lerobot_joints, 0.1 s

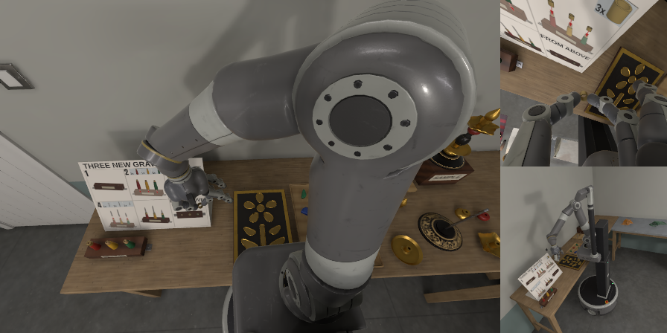R joints -9 9 43 127 -27 57 115, 322 284 220, 2 -6 -100, 33 -94 6, 11, tips 0 -18 176, 30 95 177, 0 17 178, -30 95 176. Torso joints 754. Base. Head -6 54. Camera 13 149 834, 58 -6 -81, -10 -100 0
{"j1.pos": -9.1, "j2.pos": 9.0, "j3.pos": 42.8, "j4.pos": 127.0, "j5.pos": -27.1, "j6.pos": 57.2, "j7.pos": 115.0, "grip.pos": 7, "thumb_x.pos": 0.0, "thumb_y.pos": -17.5, "thumb_z.pos": 175.8, "index_x.pos": 30.3, "index_y.pos": 94.7, "index_z.pos": 176.5, "middle_x.pos": 0.0, "middle_y.pos": 16.6, "middle_z.pos": 177.7, "ring_x.pos": -30.3, "ring_y.pos": 94.9, "ring_z.pos": 176.5, "t1.pos": 754.4, "forward.pos": 0.0, "left.pos": 0.0, "turn_left.pos": 0.0, "pan.pos": -5.7, "tilt.pos": 54.3}

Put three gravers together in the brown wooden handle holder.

{"j1.pos": -17.1, "j2.pos": 17.9, "j3.pos": 44.1, "j4.pos": 119.5, "j5.pos": -34.7, "j6.pos": 59.9, "j7.pos": 131.9, "grip.pos": 0, "thumb_x.pos": 0.0, "thumb_y.pos": -12.0, "thumb_z.pos": 173.9, "index_x.pos": 30.3, "index_y.pos": 94.6, "index_z.pos": 176.6, "middle_x.pos": 0.0, "middle_y.pos": 9.1, "middle_z.pos": 175.3, "ring_x.pos": -30.3, "ring_y.pos": 95.7, "ring_z.pos": 175.9, "t1.pos": 754.4, "forward.pos": 0.0, "left.pos": 0.0, "turn_left.pos": 0.0, "pan.pos": -5.8, "tilt.pos": 54.2}
